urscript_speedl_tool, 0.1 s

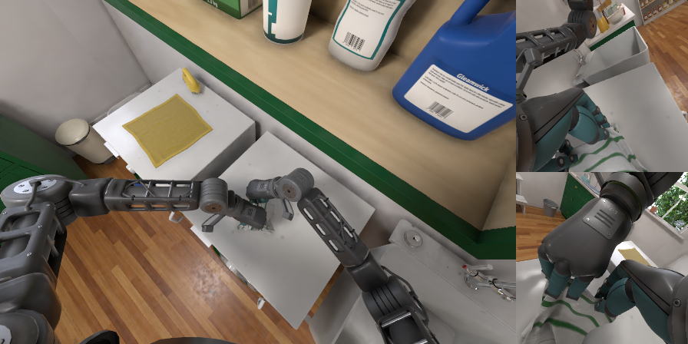R -1 694 196, 0 100 -1, -96 0 26, 0, tips 15 38 125, 22 51 126, 4 51 125, -13 47 121. L -14 691 111, 1 100 0, -97 1 26, 0, tips 14 -38 125, 22 -52 126, 5 -50 125, -13 -47 122. Base. Head 14 66. Camera 818, 0 91 41, 100 0 0

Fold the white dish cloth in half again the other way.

speedl(in_tool([-0.003, 0.095, -0.115, 0.00, 0.00, 0.00]), a=5) # right
rq_move(255) # right
set_thumb([0.000, 0.000, 0.000]) # right
set_index([0.000, 0.000, 0.000]) # right
set_middle([0.000, 0.000, 0.000]) # right
set_ring([0.000, 0.000, 0.000]) # right
speedl(in_tool([0.002, 0.092, -0.111, 0.00, 0.00, 0.00]), a=5) # left
rq_move(255) # left
set_thumb([0.000, 0.000, 0.000]) # left
set_index([0.000, 0.000, 0.000]) # left
set_middle([0.000, 0.000, 0.000]) # left
set_ring([0.000, 0.000, 0.000]) # left
set_base([0.000, 0.000, 0.00])
set_head([0.00, 0.00])
